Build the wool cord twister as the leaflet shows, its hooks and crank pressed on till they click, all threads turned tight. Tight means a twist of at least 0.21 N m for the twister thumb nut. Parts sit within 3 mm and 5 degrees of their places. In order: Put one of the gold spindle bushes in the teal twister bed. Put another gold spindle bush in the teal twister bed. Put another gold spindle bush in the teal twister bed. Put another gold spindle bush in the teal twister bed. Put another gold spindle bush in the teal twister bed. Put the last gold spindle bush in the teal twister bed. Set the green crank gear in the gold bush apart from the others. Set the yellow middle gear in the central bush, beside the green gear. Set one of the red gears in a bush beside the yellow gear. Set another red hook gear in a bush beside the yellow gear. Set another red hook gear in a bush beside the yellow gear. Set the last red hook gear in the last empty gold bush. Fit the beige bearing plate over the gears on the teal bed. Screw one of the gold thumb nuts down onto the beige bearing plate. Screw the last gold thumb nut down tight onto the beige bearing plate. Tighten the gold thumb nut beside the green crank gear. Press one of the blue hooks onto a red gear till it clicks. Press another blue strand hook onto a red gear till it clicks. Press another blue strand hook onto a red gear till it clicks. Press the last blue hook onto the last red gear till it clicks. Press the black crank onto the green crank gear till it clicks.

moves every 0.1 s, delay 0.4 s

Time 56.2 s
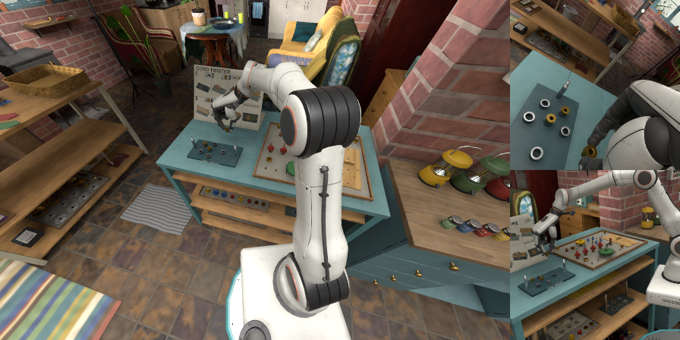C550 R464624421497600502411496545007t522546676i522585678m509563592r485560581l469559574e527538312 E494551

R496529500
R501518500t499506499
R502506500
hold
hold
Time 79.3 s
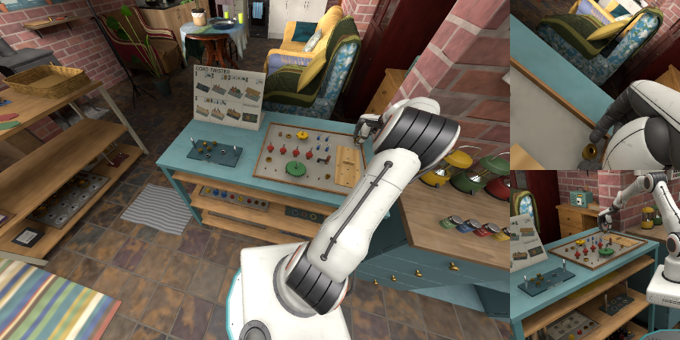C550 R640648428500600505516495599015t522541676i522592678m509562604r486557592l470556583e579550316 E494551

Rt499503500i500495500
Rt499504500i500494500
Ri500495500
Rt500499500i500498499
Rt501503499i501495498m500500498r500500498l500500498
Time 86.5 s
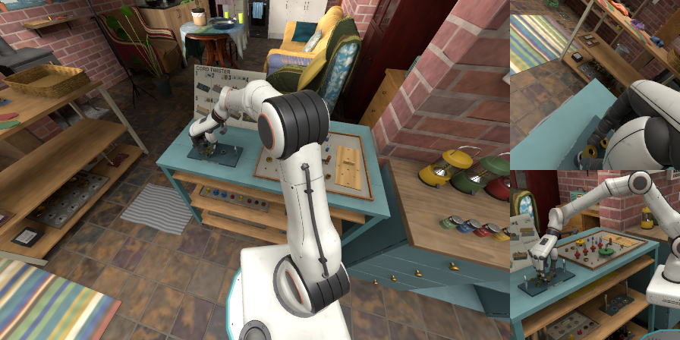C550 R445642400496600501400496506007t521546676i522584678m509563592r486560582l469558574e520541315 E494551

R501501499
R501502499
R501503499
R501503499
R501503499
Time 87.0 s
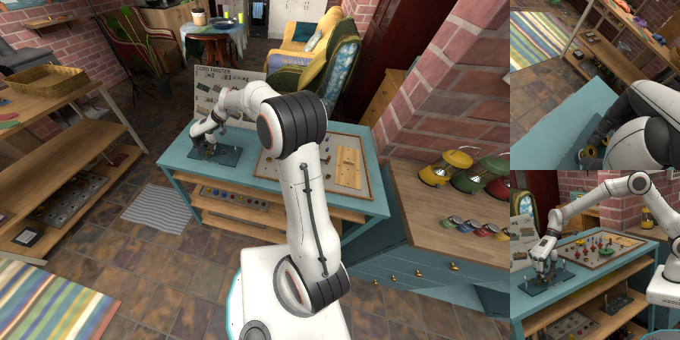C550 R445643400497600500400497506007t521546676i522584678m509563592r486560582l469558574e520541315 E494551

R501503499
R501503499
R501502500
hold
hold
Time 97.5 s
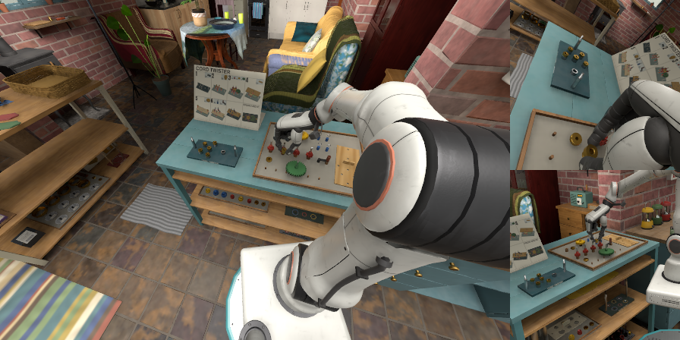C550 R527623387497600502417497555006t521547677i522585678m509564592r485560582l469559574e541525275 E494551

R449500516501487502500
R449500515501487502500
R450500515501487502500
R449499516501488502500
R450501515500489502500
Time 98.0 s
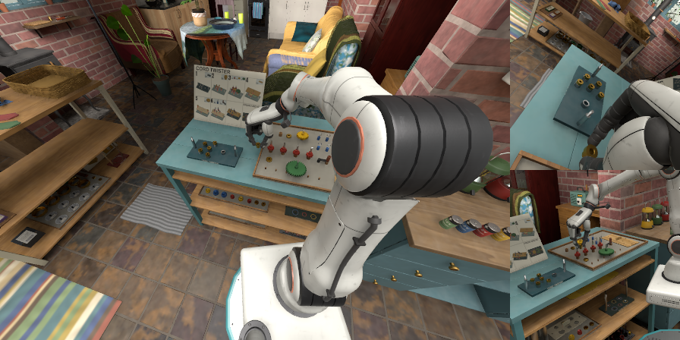C550 R501623395497600501406497535006t521547677i522585678m509564592r485560582l469559574e540527289 E494551

R453508514500489502500
R456517513501490502500
R468528509501491502500
R480535506501492501500
R491533503
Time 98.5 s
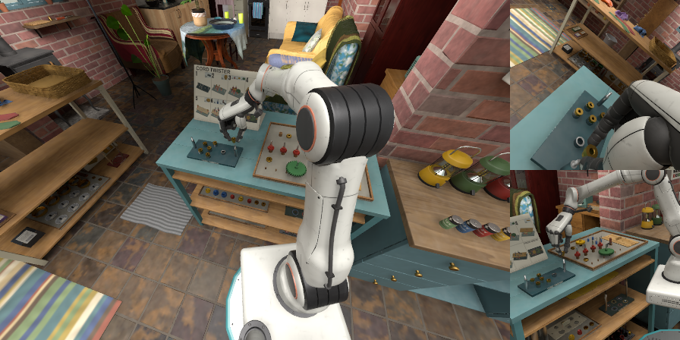C550 R474624403496600500401496512006t521547677i522585678m509564592r485560582l469559574e532534307 E494551

R498524500501499502500
R501513499
hold
hold
hold
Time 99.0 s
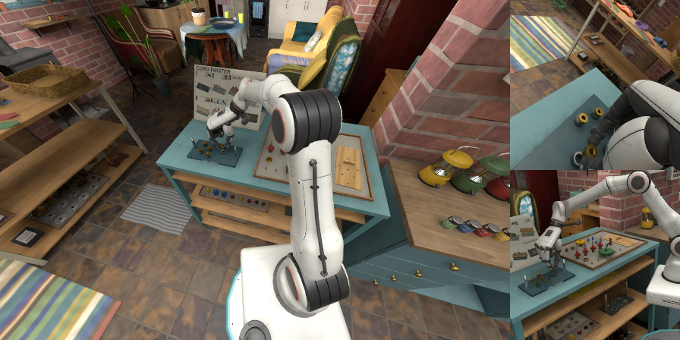C550 R464640406496600499400496501006t521547677i522585678m509564592r485560582l469559574e527541318 E494551

hold
hold
R502499499
R503499499
hold
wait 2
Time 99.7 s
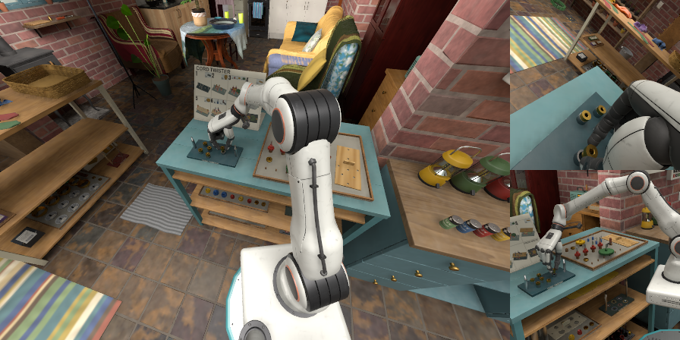C550 R464641406495600500400495501006t521547677i522585678m509564592r485560582l469559574e527541318 E494551

R500500499
R498501498501500498500
R498502498
R499501499
R501502499
R501502499
R501502499
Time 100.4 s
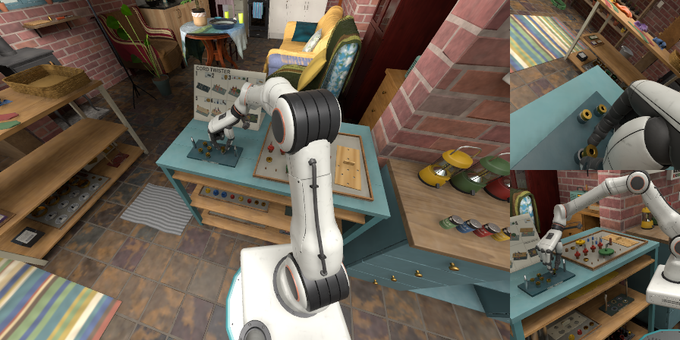C550 R464642406497600501400497501006t521547677i522585678m509564592r485560582l469559574e526541318 E494551

R501502500
R501502499
R501503499
R501503499
R501503499
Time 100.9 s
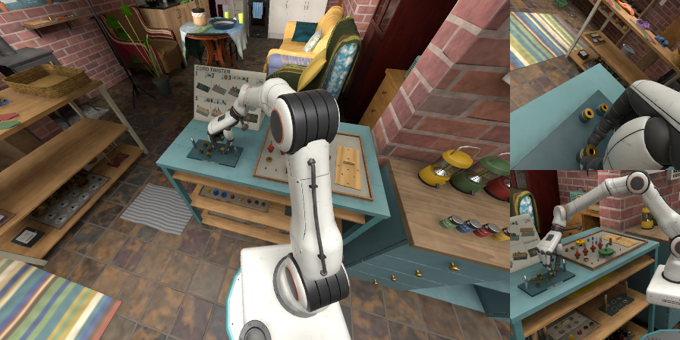C550 R464644406497600501400497501006t521547677i522585678m509564592r485560582l469559574e526542319 E494551

R501501499
hold
hold
Rt501503499i501497499
Rt500499500i500499500
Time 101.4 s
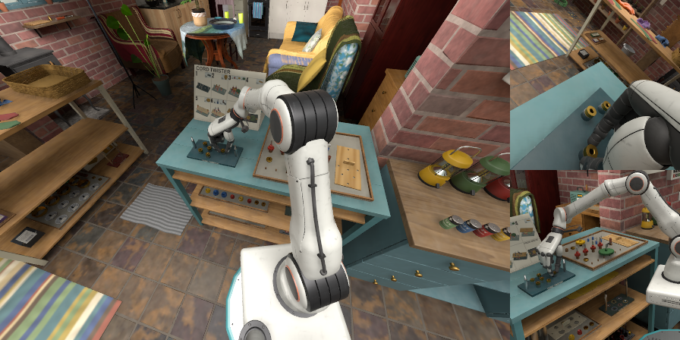C550 R464646406497600501400497501006t521547677i522585678m509564592r485560582l469559574e526542319 E494551

Ri500501500
Rt500499500i499502500
Rt500498500i499503500
Rt500497500i499503500
Rt500496500i499505500m500500503r500498503l500499502
Rm500502505r501496505
Rt501498500i500503500m500498509r500498509l501497505
Rm500499506l501498505
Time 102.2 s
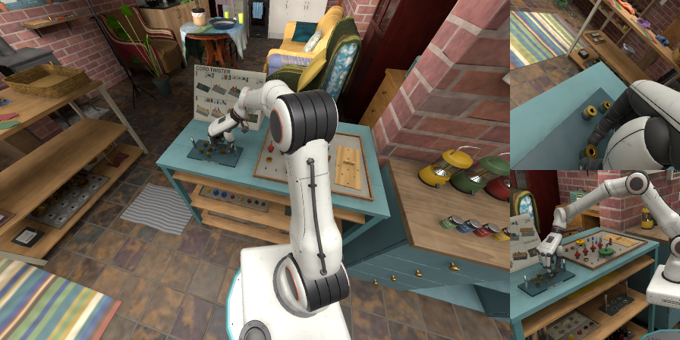C550 R464646406497600501400497501010t521544677i522587678m509564592r485560582l469559574e526542319 E494551

Rr500501505l501499503
R500497499m499500503r500500503l500500502
R500494499t500495500i500505500r500500503l501500502
R501489499t500494500i500506500m500500503r500500502
R502483499m500500503l501500503
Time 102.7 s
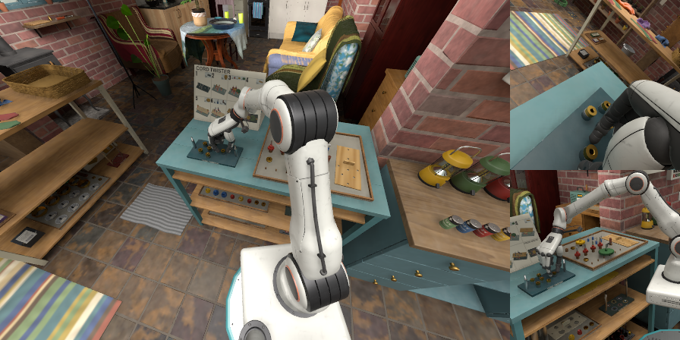C550 R464646406497600501400497501016t521541677i522592678m509563600r486557591l469556580e526542319 E494551

R502476499i499502500
R505470498500502500500l500500502
R510464496499504500500
R518467493499505500500
R527474491500506500500
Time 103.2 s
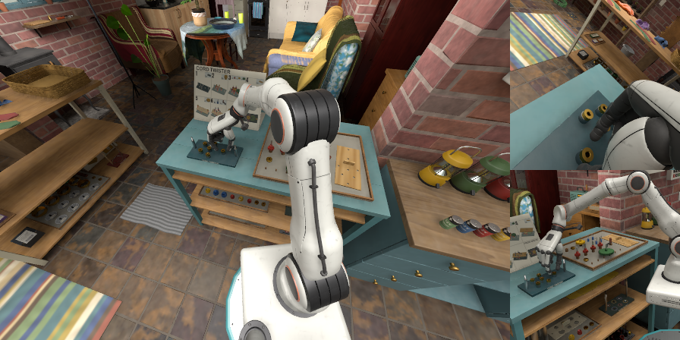C550 R464639406497600501400497501024t521535677i522598678m509562605r486557594l470556584e527540317 E494551

R535484488500507500500
R543491486499508500500
R546497484499509500500
R548499484499510500500
R548499483499510500500
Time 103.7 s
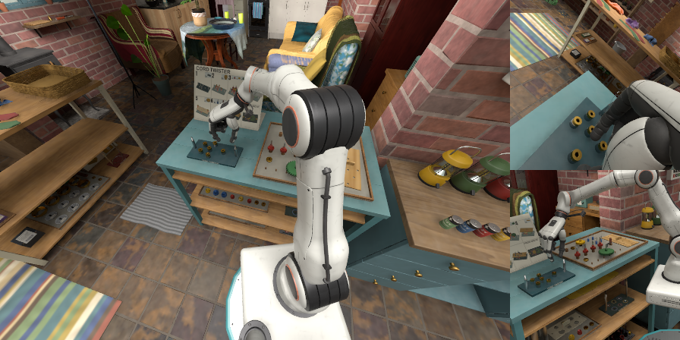C550 R473625403496600501401496510024t521535677i521598678m509562605r486557594l470556584e533533305 E494551

R549500483500510499500
R548500484500509499500
R548500484499509499500
R549501483499510499500
R547501483499510499500
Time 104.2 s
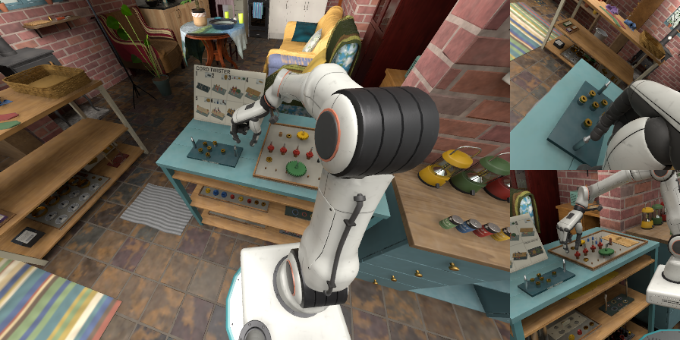C550 R498623395495600502404495528024t521535677i521598678m509562605r486557594l470556584e540527289 E494551

R548500484499509499500
R548500484499509499500
R547501484498508498500
R546501485499507498500
R540502487499506499500
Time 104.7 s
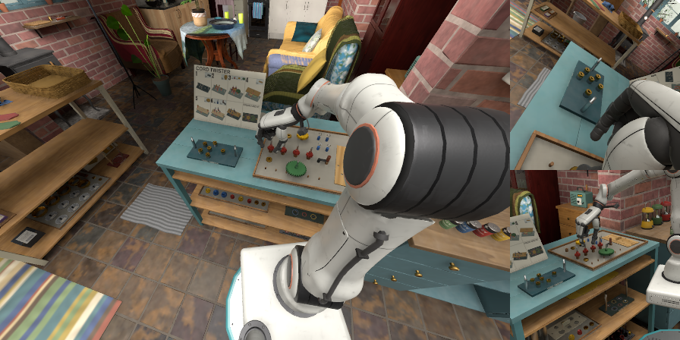C550 R527623385495600504412494547024t521535677i521598678m509562605r486557594l470556584e542525277 E494551

R531505489499505499500
R520511493
R509517497499501499500
R502515500
R500507500
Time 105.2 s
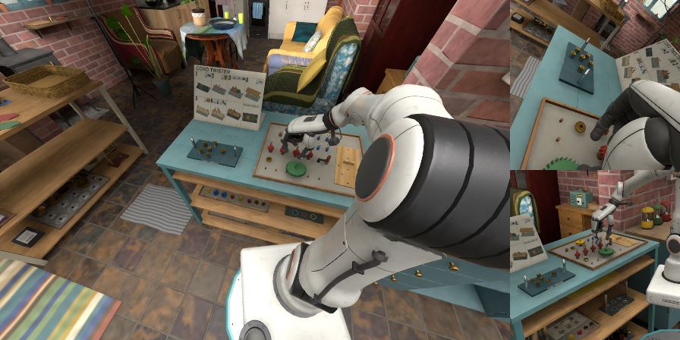C550 R549624378495600504419494559024t521535677i521598678m509562605r486557594l470556584e542525273 E494551

hold
hold
hold
hold
R499500499
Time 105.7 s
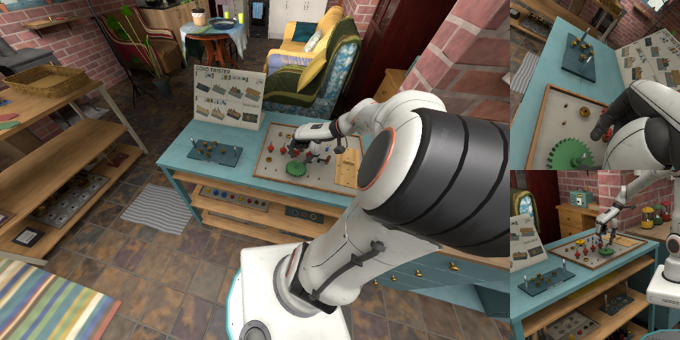C550 R551630377496600503420495559024t521535677i521598678m509562605r486557594l470556584e543525275 E494551

hold
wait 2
R502508500t500506500i500493500
R503517501t500512500i501488500
R502520501t500512500i501488500
R500517501t500504499i500495499m500500499r500500499l500500499
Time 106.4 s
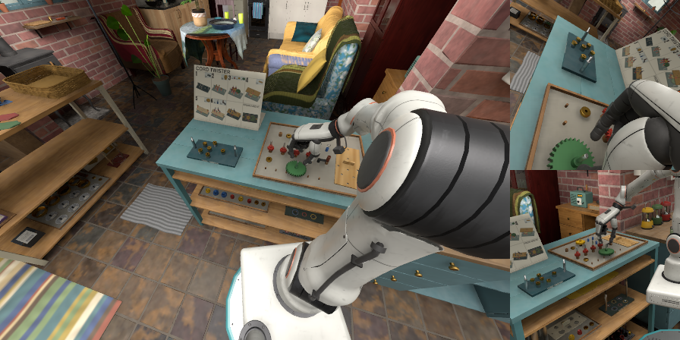C550 R551630377496600503420495559024t521535677i521598678m509562605r486557594l470556584e543525275 E494551

R500509500t500500499i500497500m500499500r499500500l501500500
R500502499t500499500i500498500r499500500
Rt500504500i500495499m500500499r500500499l501500499
Rt500500501i500497500m500500501r501500500l500500501
Rt500504500i500495500m500500501
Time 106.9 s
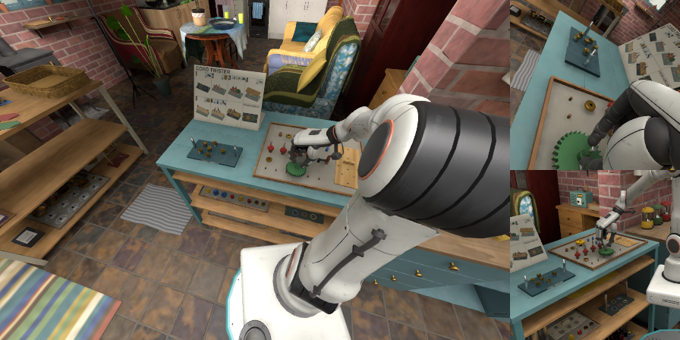C550 R552638378496600503420495559007t521546676i522586678m509562605r486557594l470556584e545525279 E494551

Rt500504500m500500501r500500501l500500501
Rt500505500i501495500
Rt500504500i501495500
Rt500504500i501495500
Rt500501499i500498499
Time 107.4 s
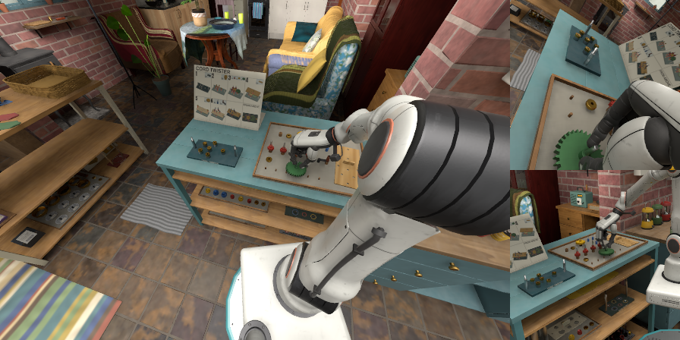C550 R552638378496600503420495559003t521548677i523581678m509562606r486557594l470556585e545525279 E494551

Rt500505498i500495498m500500498r500500498l500500498
Rt501508498i501493497m500499495r500500496l501500496
Rr500500496l501501496
Rm500500495r500500496l501501496
Ri501493498m500500495r500500496l501501496
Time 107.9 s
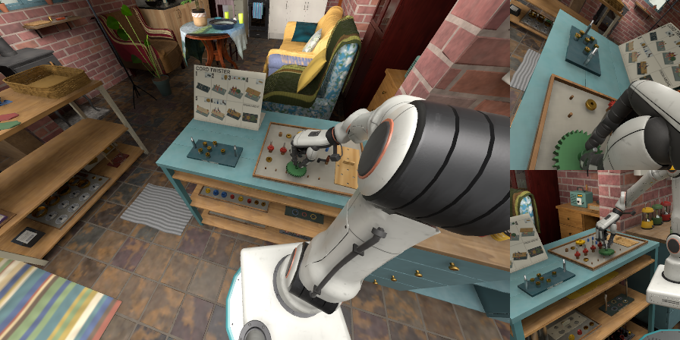C550 R552638378496600503420495559000t521551677i523577679m509562606r486557594l470556585e545525279 E494551

Rr500500496
R500498500m500500496r500501496l500501497
R500489499m500500496r500501496l500501497
R499477499
R497464501500499500500m500500496r499501496l500501497
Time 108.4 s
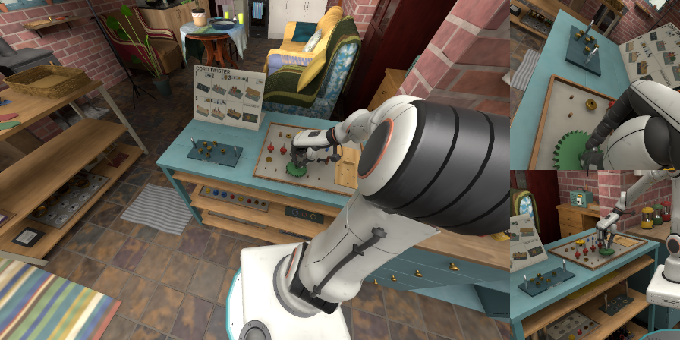C550 R552638378496600503420495559000t522552677i523577678m509561597r486557587l470557578e545525279 E494551

R492456502500498500500
R483458505499497500500m500501497r499502498l500501498
R474467508499496500500
R464478512500495500500m500502498r500502499
R456487515500495501500
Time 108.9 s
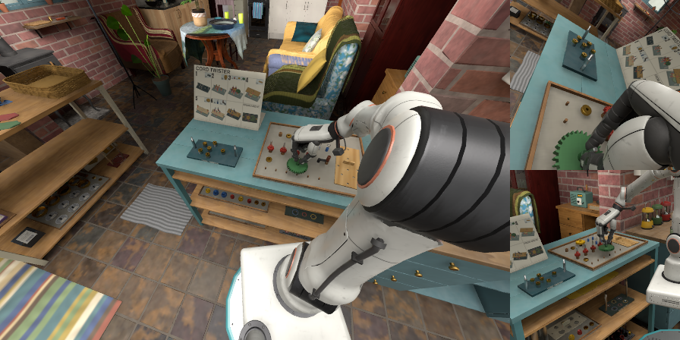C550 R550624378496600504419495558000t522552677i523577678m509562592r486558581l469559574e542525273 E494551

R451494516500495501500r500502499l500500499
R449498517500495501500
R448499516501494501500
R449499516501494502500
R450499516501494502500
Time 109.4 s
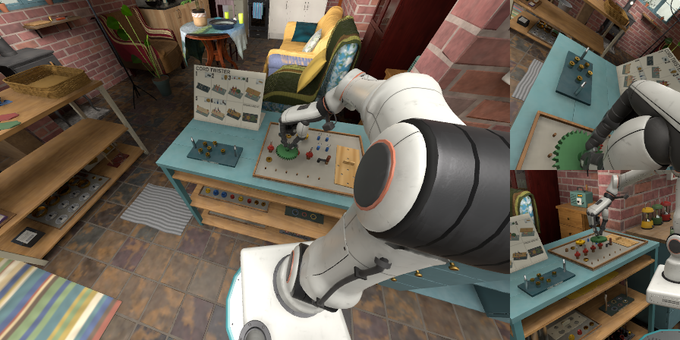C550 R530613385497600502414496551000t522552677i523577678m509564589r486560580l469559573e541525274 E494551

R449499517502494502500
R449499517502495502500
R450499516501495502500
R450499516501495501500
R450500516502495501500
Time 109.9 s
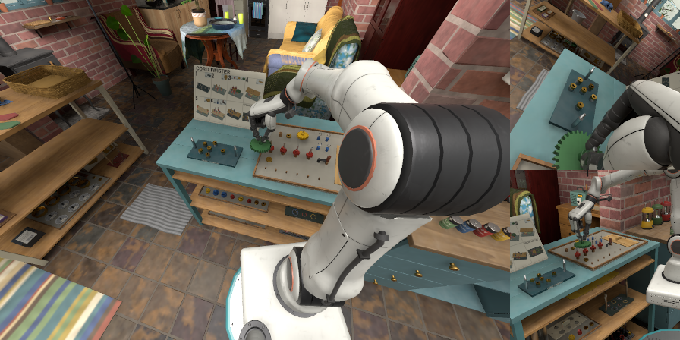C550 R504613393497600501409497541000t522552677i523577678m509564589r486561580l469559572e540526285 E494551

R452505515502495502500
R459511514501496502500
R470522511501497502500
R480531507501497502500
R491531503
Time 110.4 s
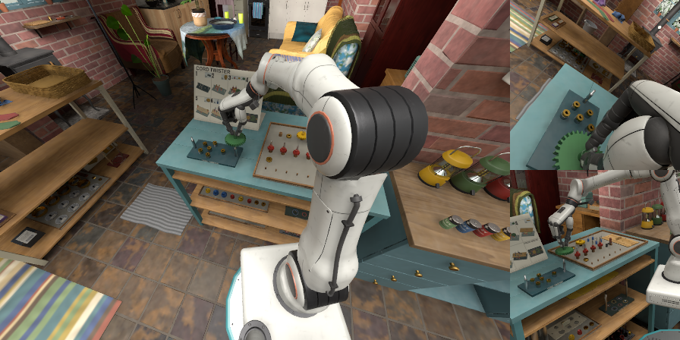C550 R476614402497600501405497532000t522552677i523577678m509564589r486561580l469559572e533530299 E494551

R498524500
R501513499
hold
hold
hold
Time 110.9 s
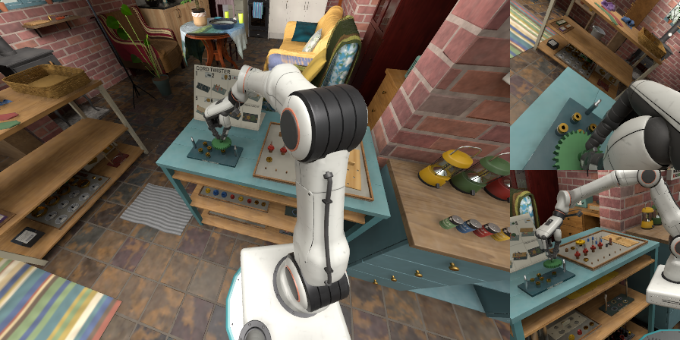C550 R463628406496600500404496527000t522552677i523577678m509564589r486561580l469559572e529535308 E494551

hold
hold
R502499499
hold
R502498500
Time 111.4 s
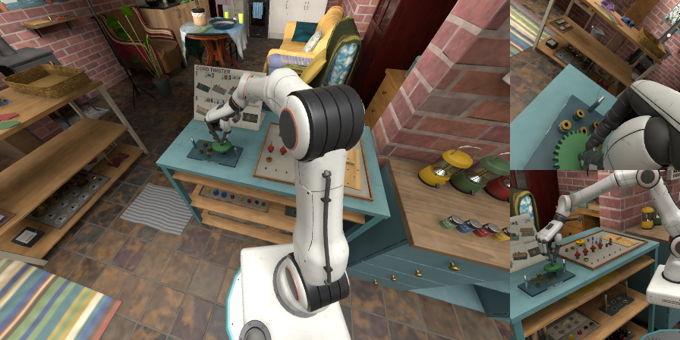C550 R463630407495600501404495527000t522552677i523577678m509564589r486561580l469559572e529535308 E494551

hold
hold
hold
R500499498
R500501498500500499500
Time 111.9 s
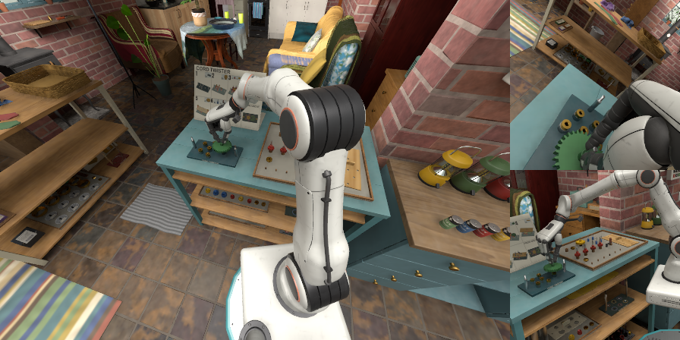C550 R464629407495600501404495527000t522552677i523577678m509564589r486561580l469559572e529535308 E494551

R499501499500500498500
R499501499
R500501499500499499500
R501502499
R501501500
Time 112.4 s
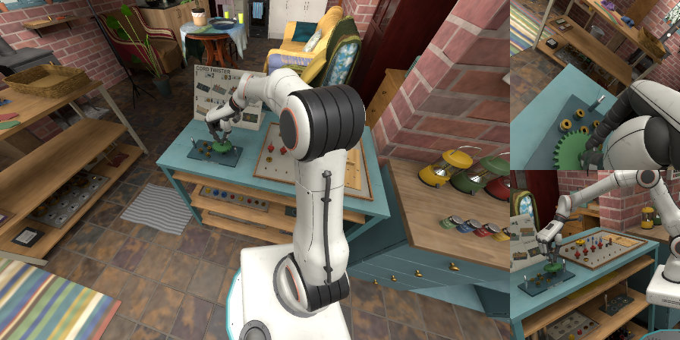C550 R464630406496600501404496527000t522552677i523577678m509564589r486561580l469559572e528535308 E494551

R501501499
R501502499
R501503499
R501503500
R501503499
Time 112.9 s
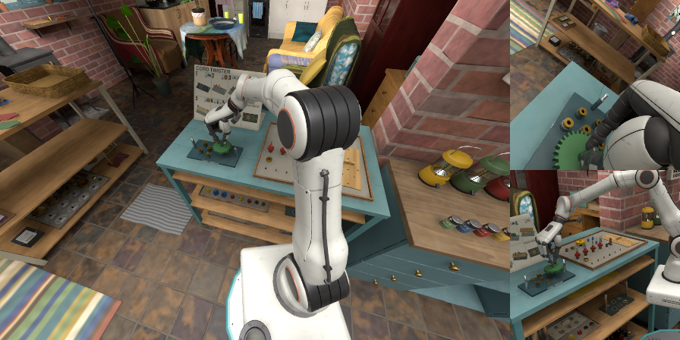C550 R463631407497600501404497526000t522552677i523577678m509564589r486561580l469559572e528535309 E494551

R501503499
R501503499
R501503499
R501503499
R501502499
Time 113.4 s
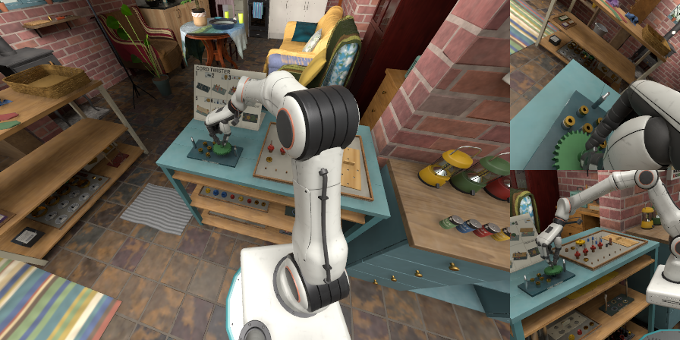C550 R463634407497600501404497526000t522552677i523577678m509564589r486561580l469559572e528536309 E494551

hold
hold
R501501499t500503499i500496499
Rt499500500i500499500
Rt500499500i500501500
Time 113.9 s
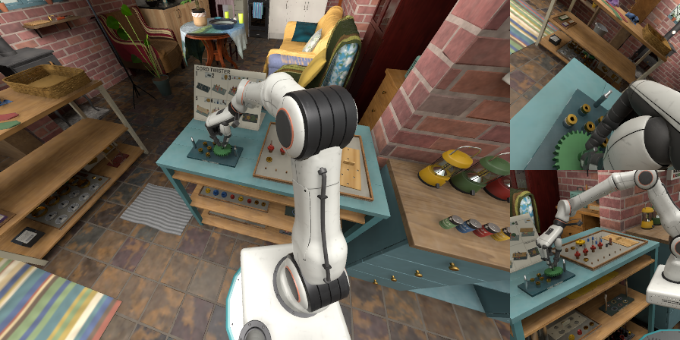C550 R463636407497600501404497526000t522552677i523577679m509564589r486561580l469559572e527536310 E494551

Rt500498500i500502500
Ri500503500
Rt500497500i499503500
Rt500496500i499507500m500499506r500497504l501498504
Rt500498500r500496505
Rm500498511r500498509l501497508
Rm500500506r500499506
R501498499m499502505
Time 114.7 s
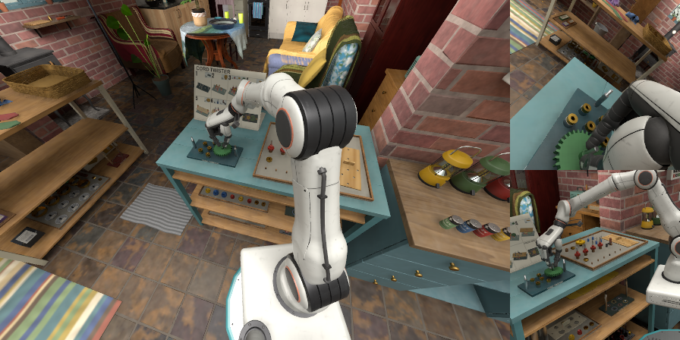C550 R463636406497600501404497526003t521548677i523581678m509564590r486560580l469559573e527536310 E494551

R501497499m500500503r500500503l501500502
R501493499t500496500i499504500m500500503r500500503l501500502
R501489499t500490500i499510500r500500503l501500503
R501483500500501500500t500488500i499512500m500500502r500500503
R502476500l500500502
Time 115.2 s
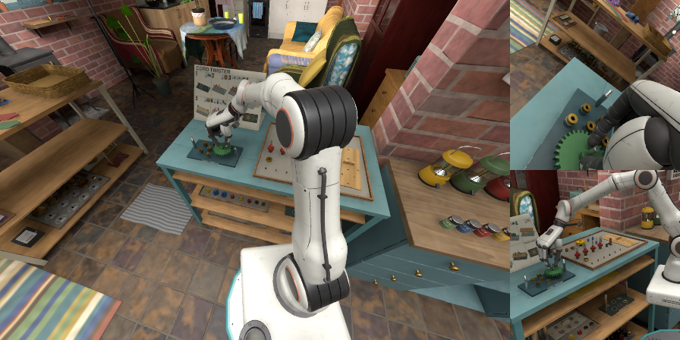C550 R463636406497600501404497526006t521547677i522586679m509564601r486557589l469556581e527536310 E494551

R508473501500501500500m500499502
R518476503500503500500
R530483506500505500500
R540492509500506500500
R547497512500507500500
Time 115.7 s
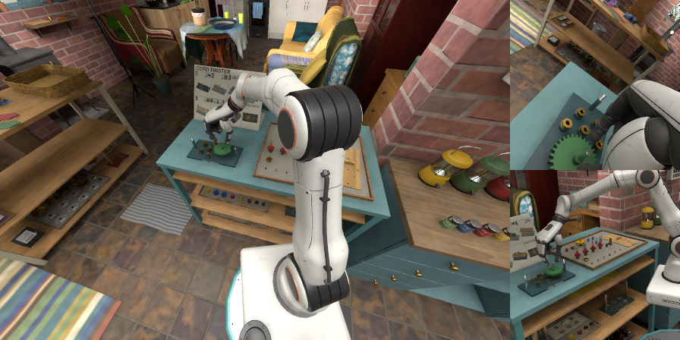C550 R464626407497600501404497528024t521535677i521598679m509563605r486557593l470555584e529534307 E494551

R549500512499508500500
R549499512499509500500
R549499512500509500500
R549499512501509500500
R549499512500510499500
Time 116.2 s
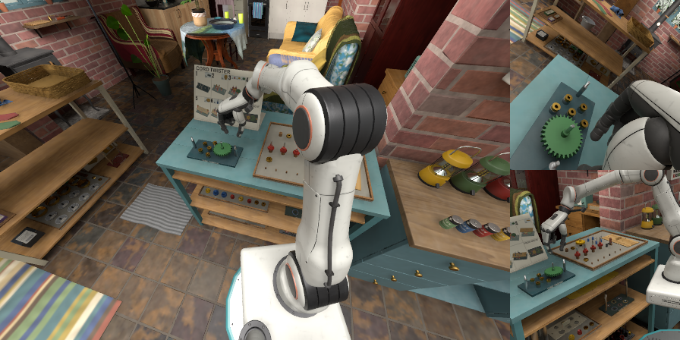C550 R486622413497600501408497539024t521535677i521598679m509562606r486558594l470555584e535533305 E494551

R549500512500510499500
R549500512500509499500
R549499512500509499500
R549499512501510499500
R550500512501510499500
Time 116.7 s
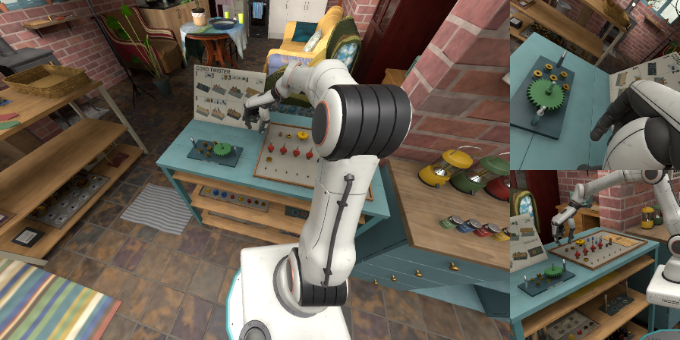C550 R510622419496600502416496554024t521535677i521598679m509562606r486558594l470555584e542533305 E494551

R550499512501510500500
R548499512500509500500
R548500512500508499500
R547499512501508499500
R547500511501508499500
